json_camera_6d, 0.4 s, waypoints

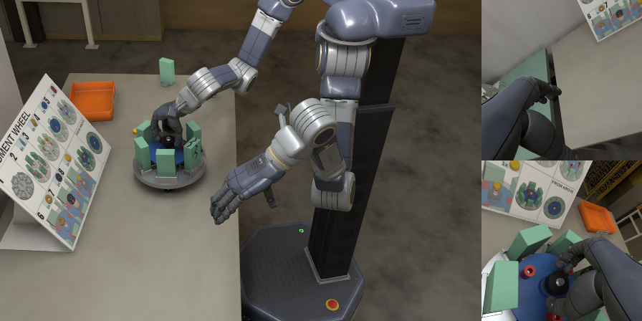R -206 -61 1394, -3 77 64, -87 -34 36, 44, tips 15 17 125, 24 76 126, 6 76 125, -10 40 66, -21 39 59. L 8 94 998, -4 76 64, 98 -11 19, 96, tips 15 12 123, 21 -106 124, 4 -106 125, -13 -107 122, -28 -104 102. Base. Camera 987, 4 -76 -64
{"right": {"position": [-0.206, -0.061, 1.394], "rotation": [-0.499, 0.540, -0.678, -0.866, -0.342, 0.365], "gripper": 0.044, "thumb": [0.015, 0.017, 0.125], "index": [0.024, 0.076, 0.126], "middle": [0.006, 0.076, 0.125], "ring": [-0.010, 0.040, 0.066], "little": [-0.021, 0.039, 0.059]}, "left": {"position": [0.008, 0.094, 0.998], "rotation": [-0.218, -0.636, 0.740, 0.975, -0.112, 0.190], "gripper": 0.096, "thumb": [0.015, 0.012, 0.123], "index": [0.021, -0.106, 0.124], "middle": [0.004, -0.106, 0.125], "ring": [-0.013, -0.107, 0.122], "little": [-0.028, -0.104, 0.102]}, "base": [0.000, 0.000, 0.000]}

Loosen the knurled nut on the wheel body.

{"right": {"position": [-0.207, -0.062, 1.393], "rotation": [-0.680, 0.449, -0.580, -0.732, -0.457, 0.505], "gripper": 0.044, "thumb": [0.015, 0.017, 0.125], "index": [0.024, 0.077, 0.126], "middle": [0.006, 0.076, 0.125], "ring": [-0.010, 0.040, 0.065], "little": [-0.021, 0.039, 0.060]}, "left": {"position": [0.008, 0.094, 0.998], "rotation": [-0.218, -0.636, 0.741, 0.975, -0.113, 0.190], "gripper": 0.096, "thumb": [0.015, 0.012, 0.123], "index": [0.021, -0.106, 0.124], "middle": [0.004, -0.106, 0.125], "ring": [-0.013, -0.107, 0.122], "little": [-0.028, -0.104, 0.102]}, "base": [0.000, 0.000, 0.000]}
